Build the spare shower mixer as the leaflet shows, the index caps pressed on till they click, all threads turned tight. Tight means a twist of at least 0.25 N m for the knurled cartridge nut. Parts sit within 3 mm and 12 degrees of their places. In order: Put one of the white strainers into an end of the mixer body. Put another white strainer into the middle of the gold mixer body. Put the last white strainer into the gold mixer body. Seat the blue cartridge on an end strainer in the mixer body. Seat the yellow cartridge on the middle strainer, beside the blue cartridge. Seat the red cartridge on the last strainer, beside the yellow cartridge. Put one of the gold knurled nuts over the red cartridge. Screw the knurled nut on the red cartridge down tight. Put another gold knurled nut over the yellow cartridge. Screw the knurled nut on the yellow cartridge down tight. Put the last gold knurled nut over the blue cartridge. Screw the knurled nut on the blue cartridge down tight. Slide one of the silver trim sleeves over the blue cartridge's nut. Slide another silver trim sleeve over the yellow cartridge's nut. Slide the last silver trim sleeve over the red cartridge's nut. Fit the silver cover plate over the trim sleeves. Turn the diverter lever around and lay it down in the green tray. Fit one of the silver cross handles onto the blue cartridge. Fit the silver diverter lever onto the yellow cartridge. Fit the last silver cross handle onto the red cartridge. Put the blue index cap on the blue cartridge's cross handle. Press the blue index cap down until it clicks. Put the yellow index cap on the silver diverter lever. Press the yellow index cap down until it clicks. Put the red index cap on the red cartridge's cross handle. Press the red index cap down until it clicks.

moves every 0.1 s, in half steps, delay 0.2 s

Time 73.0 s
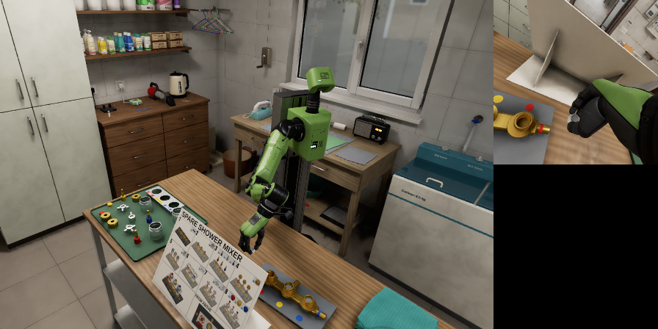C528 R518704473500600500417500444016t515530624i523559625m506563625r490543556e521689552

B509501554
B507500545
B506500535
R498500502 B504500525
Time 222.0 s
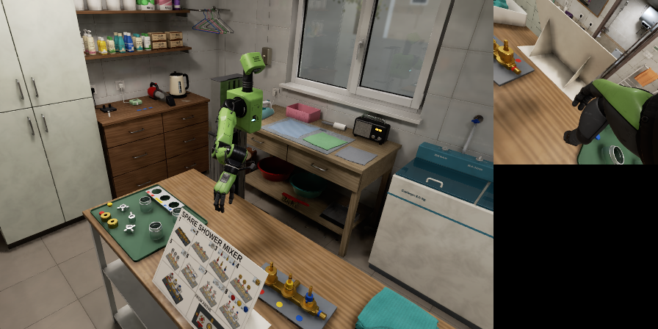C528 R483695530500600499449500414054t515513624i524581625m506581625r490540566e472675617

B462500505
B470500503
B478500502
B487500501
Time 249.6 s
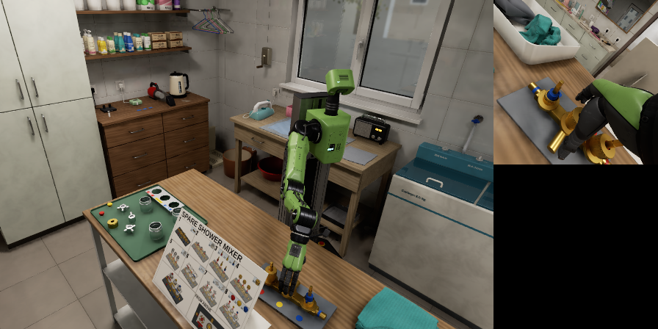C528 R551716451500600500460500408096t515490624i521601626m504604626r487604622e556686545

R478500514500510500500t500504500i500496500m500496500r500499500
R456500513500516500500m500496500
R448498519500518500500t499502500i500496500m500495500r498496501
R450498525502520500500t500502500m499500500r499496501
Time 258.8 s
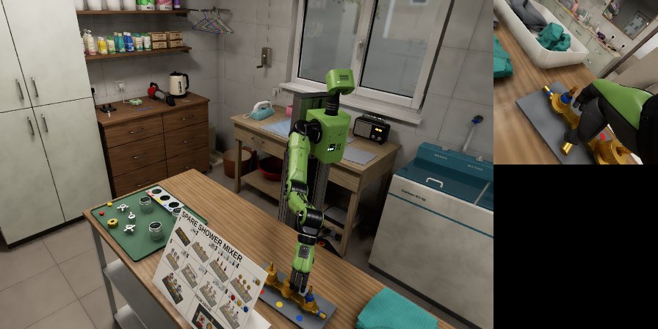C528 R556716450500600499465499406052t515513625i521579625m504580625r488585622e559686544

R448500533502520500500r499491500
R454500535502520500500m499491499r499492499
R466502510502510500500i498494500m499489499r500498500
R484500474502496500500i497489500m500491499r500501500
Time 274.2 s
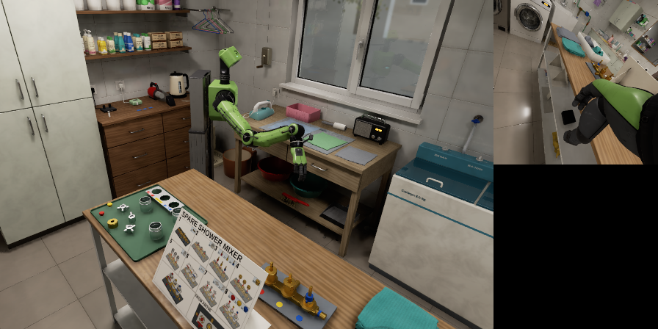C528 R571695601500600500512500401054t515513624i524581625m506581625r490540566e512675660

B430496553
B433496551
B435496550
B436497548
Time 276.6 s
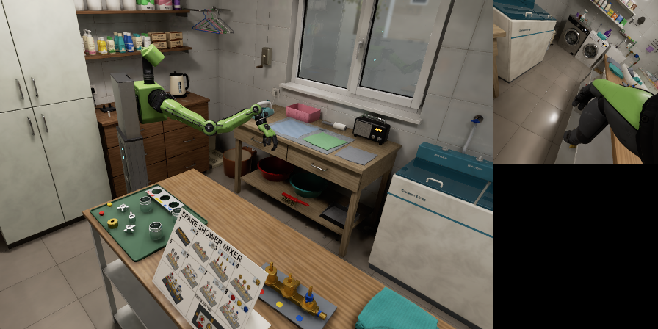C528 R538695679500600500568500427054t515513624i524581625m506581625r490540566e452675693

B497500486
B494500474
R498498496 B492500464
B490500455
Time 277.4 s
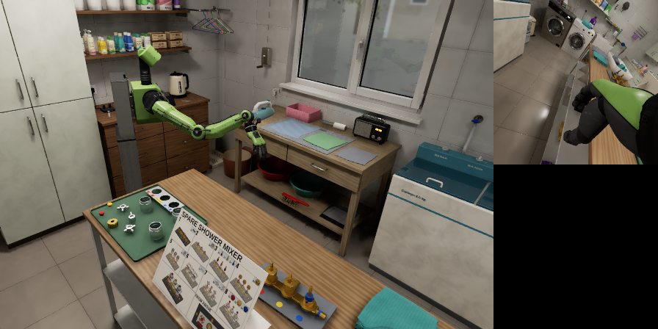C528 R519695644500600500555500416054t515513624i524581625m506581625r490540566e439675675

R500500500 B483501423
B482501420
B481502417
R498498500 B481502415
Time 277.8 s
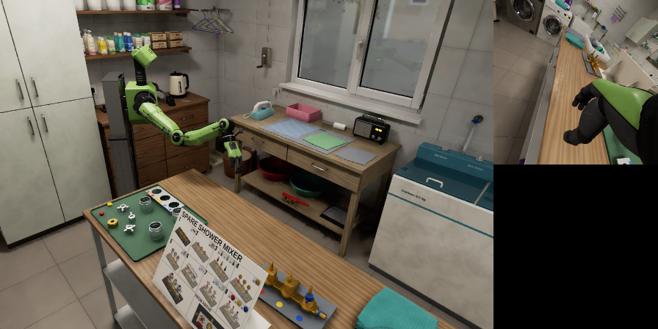C528 R487695605500600500536500407054t515513624i524581625m506581625r490540566e416675653

B481502416
B481502418
B482502421
B483502425
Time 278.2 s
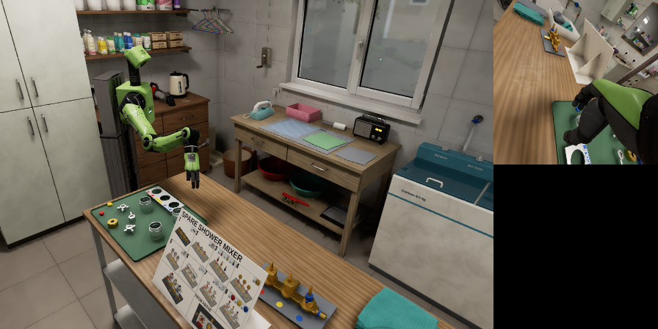C528 R440695569500600500512500401054t515513624i524581625m506581625r490540566e383675633

B484501431
B485501437
R502500504 B487501443
B489501450
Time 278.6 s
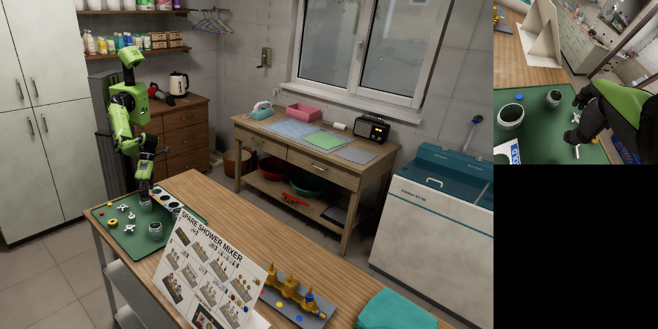C528 R393695548500600500490500400054t515513624i524581625m506581625r490540566e350675623

R502500502 B491501459
B492501468
R502500502 B494501478
B497501487
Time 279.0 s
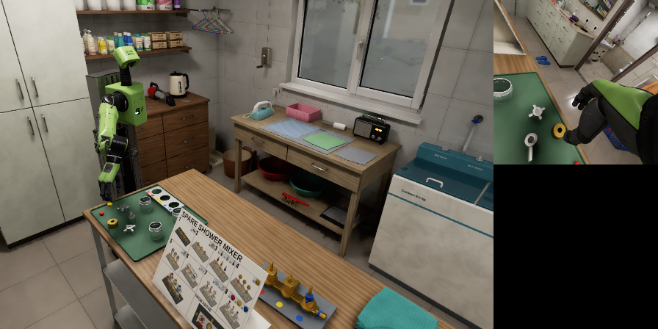C528 R360695541500600500476500403054t515513624i524581625m506581625r490540566e327675620

R504500502
hold
hold
hold
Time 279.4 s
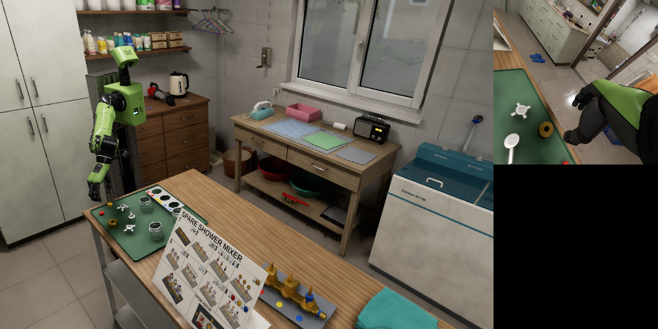C528 R352695540500600500473500404054t515513624i524581625m506581625r490540566e320675620

hold
hold
hold
R514510496500494500500 B500500500
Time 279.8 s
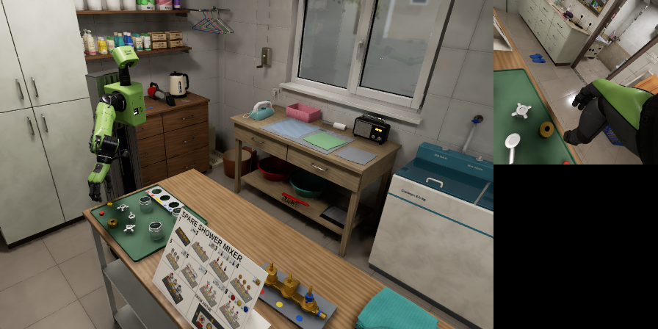C528 R352695540500600500473500404054t515513624i524581625m506581625r490540566e320675620

R526522490500488500500
R524542492500490500500
R514558494
R508576498500500500500
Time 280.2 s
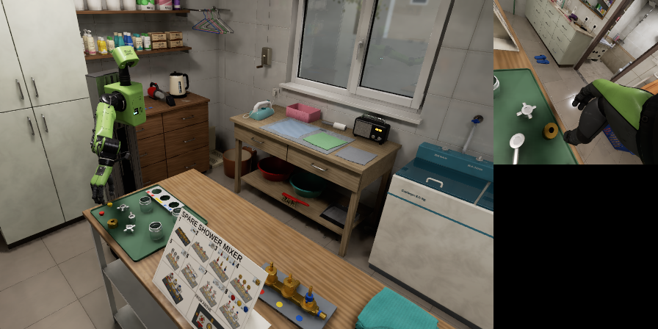C528 R356698539500600500478500402054t515512624i524581625m506581625r490540566e322675621

R502584500500502500500
R500582500
R500574500
R500562500
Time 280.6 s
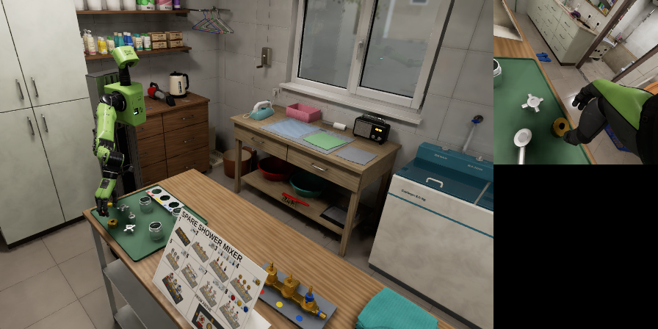C528 R357715538499600500478500402054t515512624i524581625m506581625r490540566e322680623

R500548500
R500532500
R502518500500498500500
R502506500
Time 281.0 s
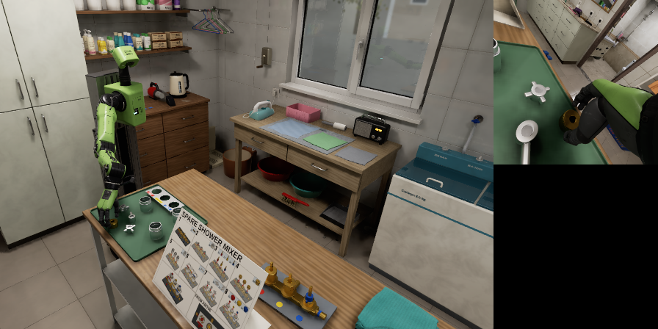C528 R357727538500600500478500402054t515512624i524581625m506581625r490540566e322684625

R500502502
hold
hold
hold
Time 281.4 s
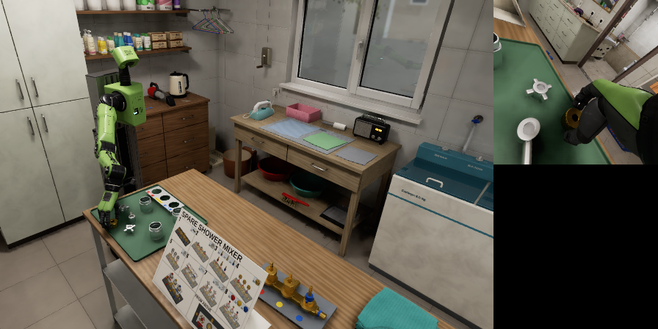C528 R357729538500600500479500402054t515512624i524581625m506581625r490540566e322684625

Rt500506500i500495500m500495500
hold
Ri500495500m500495500
Rt500504500i500495500m500495500
Rt500504500i500495500m500495500
Ri500495500m500495500
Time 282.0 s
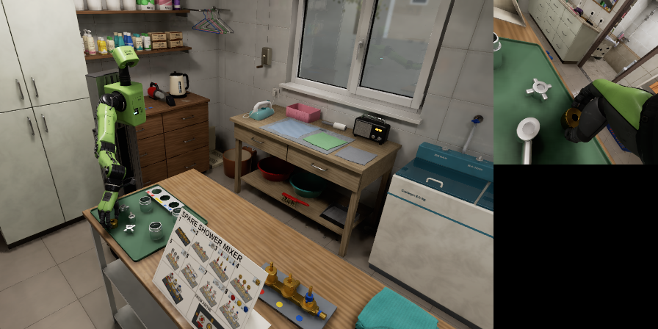C528 R357729538500600500479500402044t515518624i524576625m506577625r490540566e322685625

Rt500499500i500495500m500495500
Rt500504499i500498499m500499499r500500499
Rt500511498i499496499m500497499r500500497
Rt501519496i499495498m500495498
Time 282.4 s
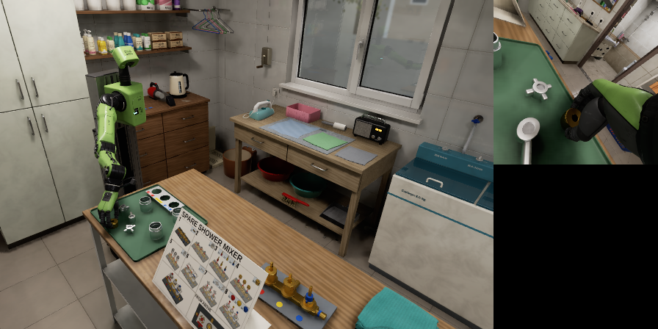C528 R357729538500600500479500402038t515518625i524571626m506571625r490540566e322685625

R500492500t501518496i499493499m500493498r500500497
R500478500500502500500t502517496i499491498m500491497r500500497
R500462500m500491498
R502446500498502500500r500500497
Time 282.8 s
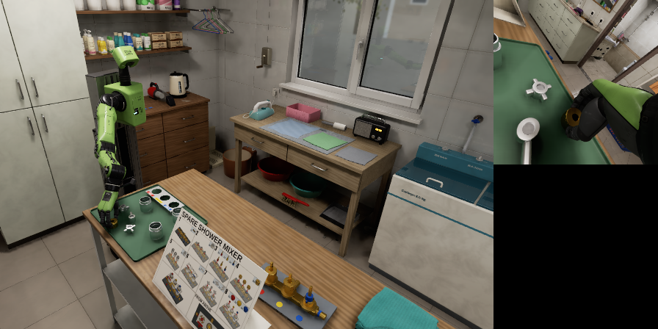C528 R357728538500600500479500402036t515522624i524572625m506572625r490540563e322684625

R500428500r500500497
R500414500500500500500
R502406502502498500500r500501497
R506406504500494500500
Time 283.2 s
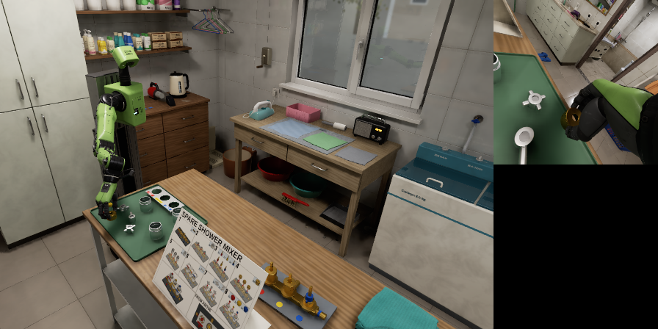C528 R357715538500600499478499403035t516522624i524571625m506572625r490540559e322682624

R524420512500486500500
R552448521500478500500r500501499
R576472531500472500500
R589490535500470500500
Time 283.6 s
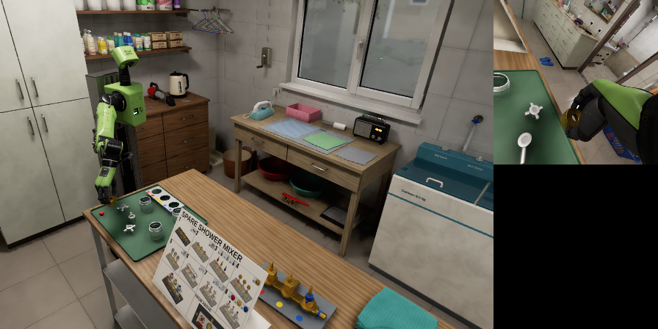C528 R361697540500600500485500401035t516522624i524571625m506572625r490541557e324675621

R584498533500470500500
R578500531500472500500
R566498525500478500500
R554498519500482500500
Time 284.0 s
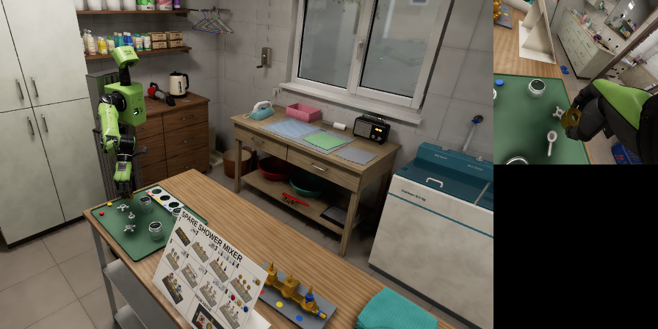C528 R378695547500600500507500400035t516522624i524571625m506572625r490542556e332675624

R536498513500488500500
hold
hold
hold
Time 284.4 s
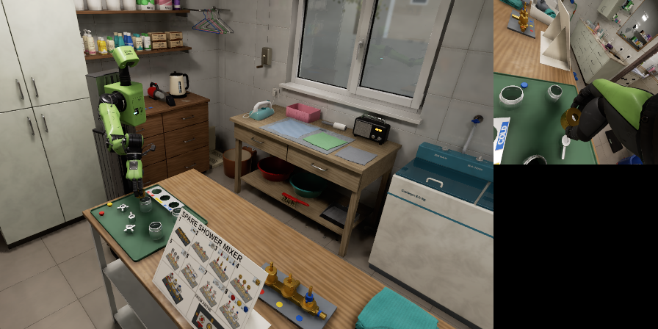C528 R388695551500600500519500402035t516522624i524571625m506572625r490542556e338674627

B500500502
B500500509
B500500519
R502500502 B500500530
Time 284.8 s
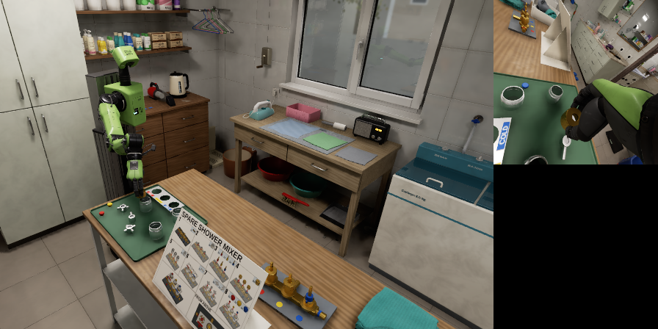C528 R389695551500600500519500402035t516522624i524571625m506572625r490542556e339674627

R504500502500500500500 B500500539
R504500502 B500500547
B500500555
R500498504 B500500562
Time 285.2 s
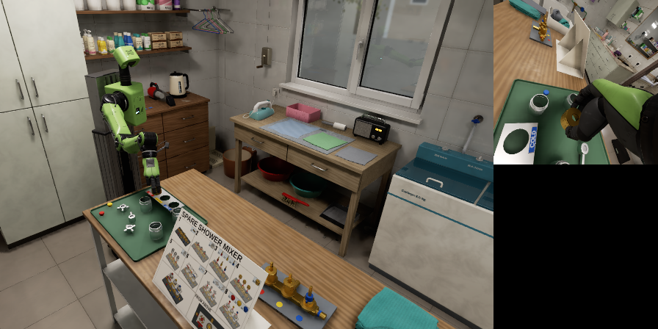C528 R408695560500600500528500404035t516522624i524571625m506572625r490542556e348674630

B500500569
R502500502 B500500573
B500500578
B500500580
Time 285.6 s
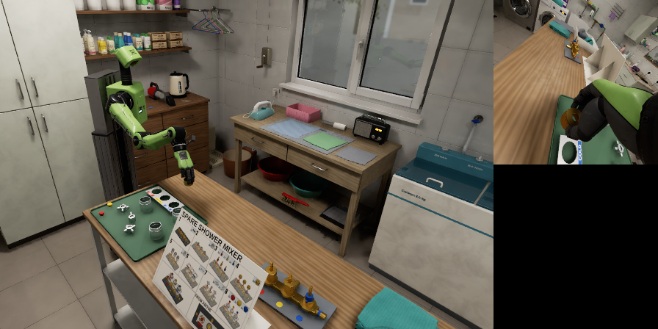C528 R441695583500600500546500411035t516522624i524571625m506572625r490542556e369674640

R500498502 B500500581
B500500581
B499500580
B499500577
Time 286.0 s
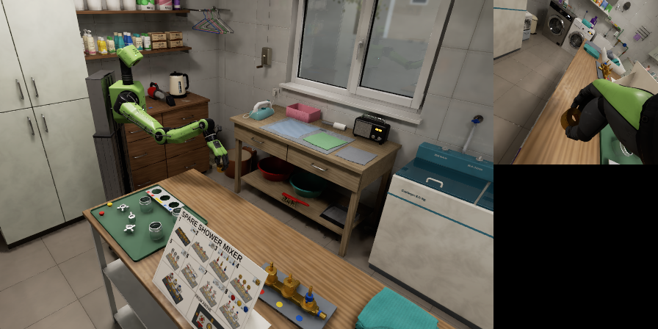C528 R476695620500600500566500425035t516522624i524571625m506572625r490542556e392674657

B500500574
B500500569
B500500563
R500498500 B500500555
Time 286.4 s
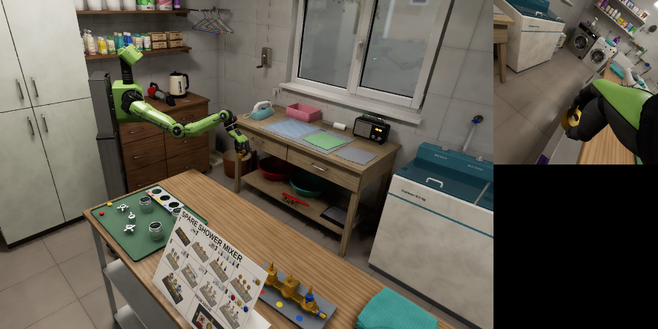C528 R500695662500600500582500442035t516522624i524571625m506572625r490542556e410674679

R498496498 B500500547
B500500538
R500498498 B500500529
R500500498t500516497m499491497r500501499 B500500519
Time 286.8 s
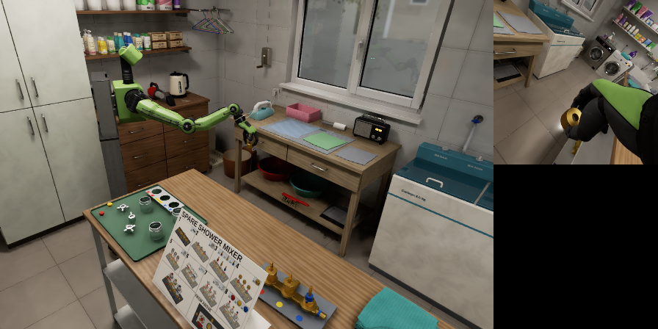C528 R511695694500600500590500456035t516522624i524571625m506572625r490542556e419674698

B500500509
R500498498 B501500502
R500498498 B504500497
B507500495
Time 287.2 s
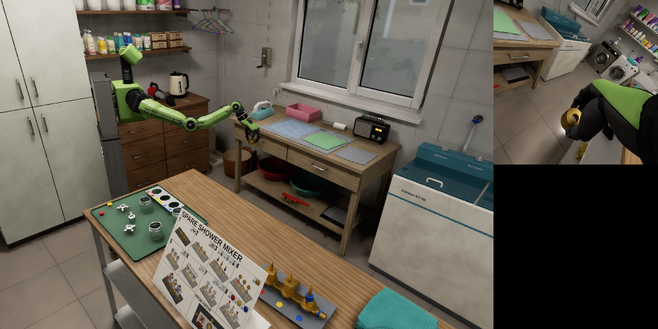C528 R513695703500600500592500460035t515521624i524571625m506571625r490543556e422674705

B511500492
B515500490
B518500487
B521500486
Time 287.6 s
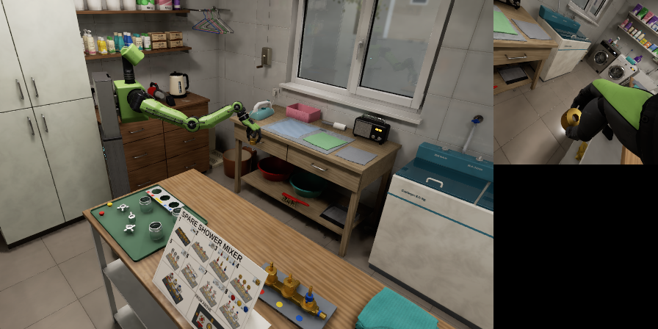C528 R515695702500600500591500459035t515521624i524571625m506571625r490543555e424674705

B525500484
B528500481
B531499479
R500500498 B535499477
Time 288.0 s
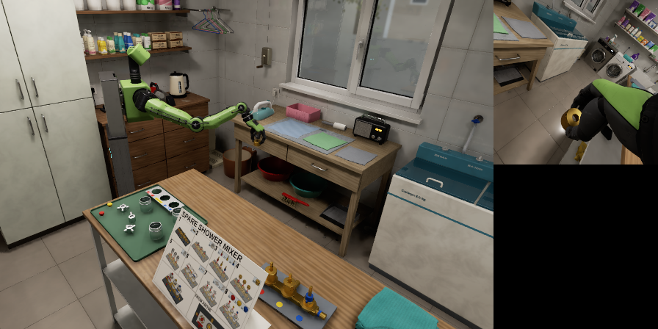C528 R522695698500600500589500455035t515521624i524571625m506571625r490543555e430674705

B538499477
B541499475
B543499473
B547499471
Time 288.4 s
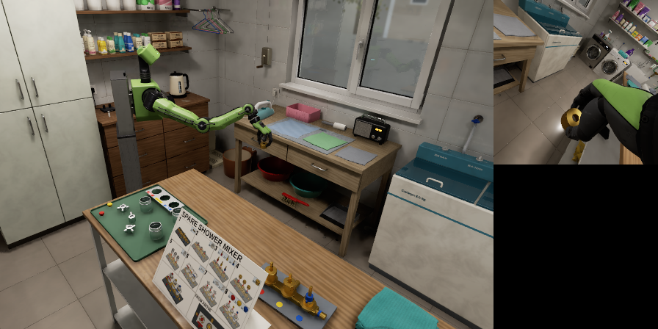C528 R532695689500600500586500449035t515521624i524571625m506571625r490543555e441674703

Rt502517497 B550499469
B552498467
B554498466
B557498465
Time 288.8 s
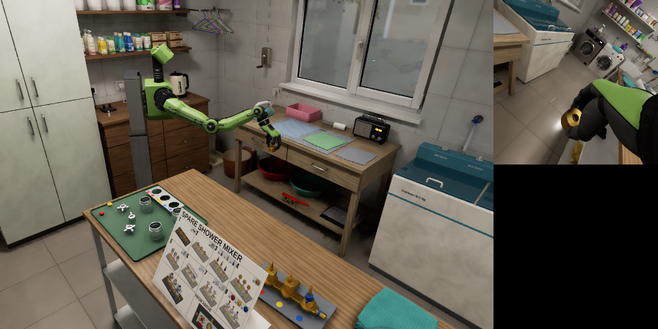C528 R545695678500600500581500441035t515521624i524571625m506571625r490543555e455674700

R500500500 B560498464
B561498462
B564498461
B566497459
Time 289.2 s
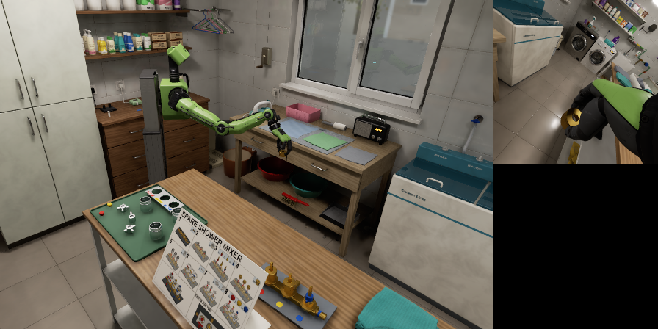C528 R559695663500600500574500433035t515521625i524571625m506571625r490543555e471674695

B567497458
B569497458
B571497458
B572497456
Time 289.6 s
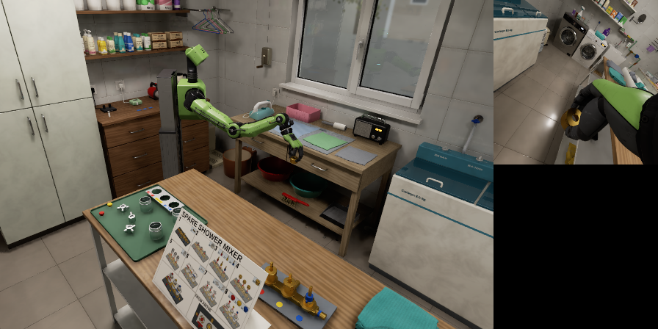C528 R573695644500600500565500424035t515521625i524571625m506571625r490543555e489674686

B572497456
B574497454
B575497454
B576496453
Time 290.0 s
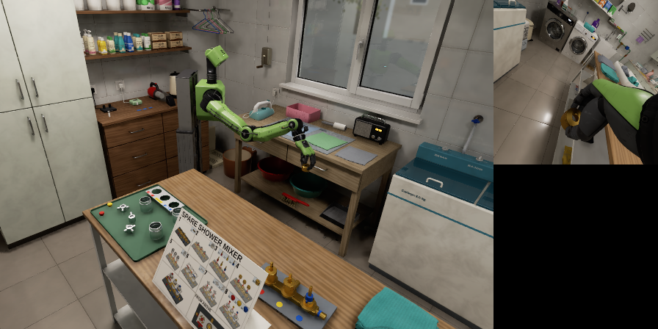C528 R585695622500600500554500416035t515521625i524571625m506571625r490543555e508674675

B576496452
B577496453
B577497455
B577496454
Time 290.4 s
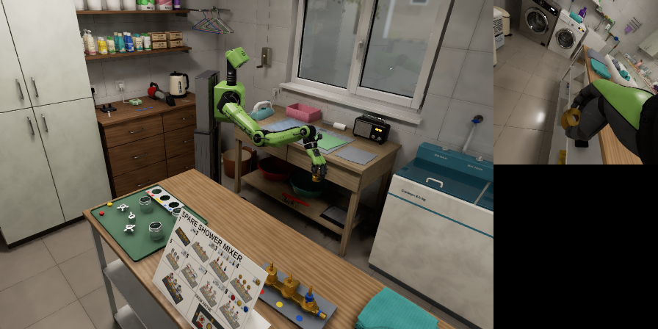C528 R594695596500600500541500409035t515521625i524571625m506571625r490543555e526674660

B577496452
B577496453
B576497455
B575496455
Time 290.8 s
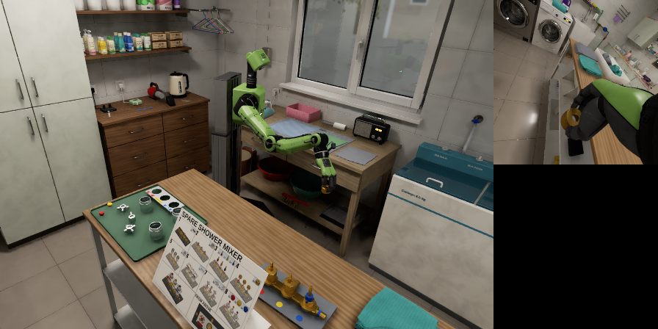C528 R601695569500600500528500404035t515521625i524571625m506571625r490543555e542674643

B574496454
B574496455
Rt500517496m501491497 B573497457
B571497458
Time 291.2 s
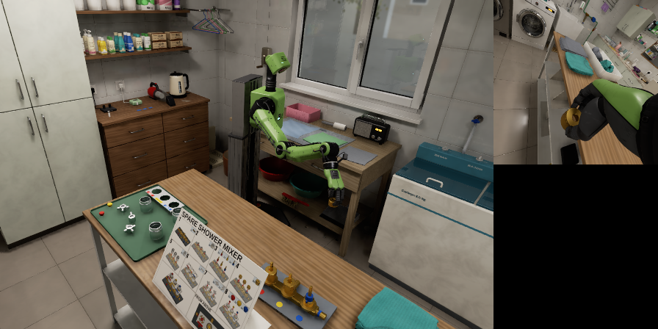C528 R603695543500600500514500401035t515521625i524571625m506571625r490543555e555674624

B570497457
B568497457
B566497459
B565497461
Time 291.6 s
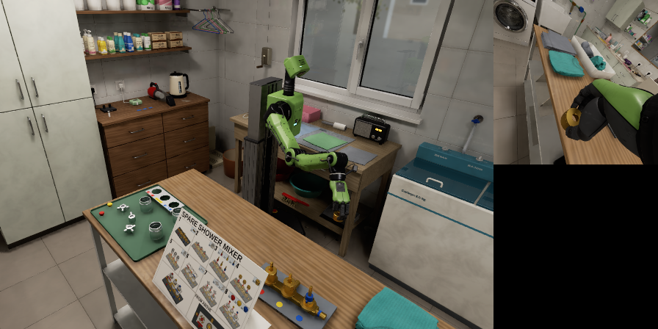C528 R602695517500600500500500400035t515521625i524571625m507571625r490543555e565674604

B564497462
B561498464
B559498466
B556498467
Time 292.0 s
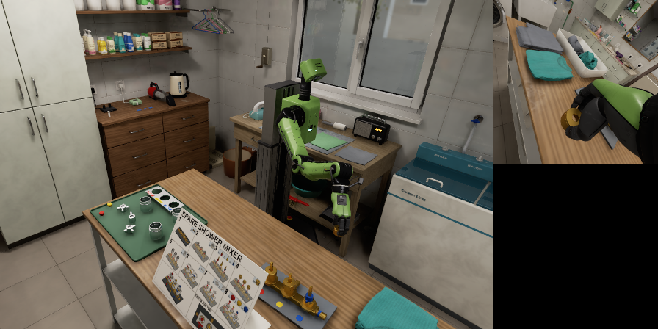C528 R597695495500600500488500401035t514521625i524571625m507571625r490543555e572674585

Rt502517496i499492499 B554498467
B551498470
B549498472
B545499474
